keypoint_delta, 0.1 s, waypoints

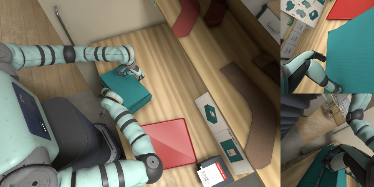R -140 816 332, 17 98 14, -60 -1 80, 0, tips 11 40 102, 20 40 103, 2 41 105. L -29 822 453, -34 94 6, -94 -34 9, 81, tips 13 9 103, 18 -81 106, 3 -89 105. Base. Camera 912, 2 92 40, 100 -2 0

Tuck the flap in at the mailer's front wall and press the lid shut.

R490493493502499501503499501t498497501i499500499m500501500 L490503502527514495500493499t501497500i501507501m500500500 B500500499
